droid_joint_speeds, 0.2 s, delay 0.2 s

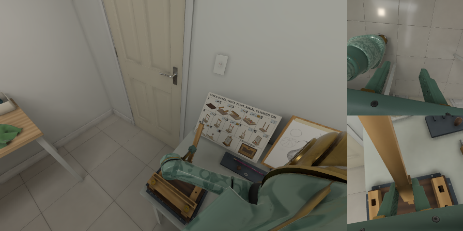R joints 2 22 -32 108 31 -133 -31, 338 -301 140, 19 -57 -80, -94 -33 1, 25. L joints 51 80 -49 118 122 -115 -6, 354 401 369, -1 0 -100, 98 18 -1, 54. Torso joints 470. Base. Head -35 42. Camera 98 -48 764, 61 -43 -67, -57 -82 0

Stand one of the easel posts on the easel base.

[0.40, -0.31, -0.34, -0.88, -0.44, 0.09, 0.22, 1.00, 0.00, 0.01, 0.00, 0.03, 0.00, 0.00, 0.02, 0.51, 0.000, 0.000, 0.000, 0.00, 0.00, 0.00]
